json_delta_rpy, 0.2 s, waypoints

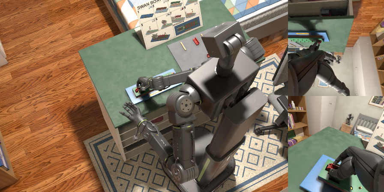R 456 160 64, 8 41 -91, 97 -25 -3, 7, tips 13 25 104, 13 52 106, 5 38 53, -8 36 47, -18 35 42. L 342 346 222, 88 38 28, -45 52 72, 81, tips 13 10 103, 18 -89 104, 3 -90 105, -11 -90 102, -24 -88 86. Base. Camera -337 682 1866, 36 -26 -90, -62 -79 -3

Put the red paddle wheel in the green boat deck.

{"right": {"position": {"x": -2.1, "y": -9.2, "z": 16.3}, "grip": 0.13, "thumb": {"thumb_x": 0.0, "thumb_y": -2.5, "thumb_z": 0.0}, "index": {"index_x": 0.0, "index_y": 2.5, "index_z": 0.0}, "ring": {"ring_x": -0.7, "ring_y": -0.2, "ring_z": 0.0}, "little": {"little_x": 0.3, "little_y": 0.0, "little_z": 0.0}}, "left": {"position": {"x": 0.1, "y": 0.1, "z": 0.0}, "rotation": {"roll": 0.1, "pitch": 0.0, "yaw": 0.0}, "thumb": {"thumb_x": 0.0, "thumb_y": -0.1, "thumb_z": 0.0}, "index": {"index_x": 0.0, "index_y": 0.1, "index_z": 0.0}, "middle": {"middle_x": 0.0, "middle_y": 0.1, "middle_z": 0.0}, "little": {"little_x": 0.0, "little_y": 0.1, "little_z": 0.0}}, "base": {"forward": 0.1, "left": 0.0, "turn_left": 0.0}}
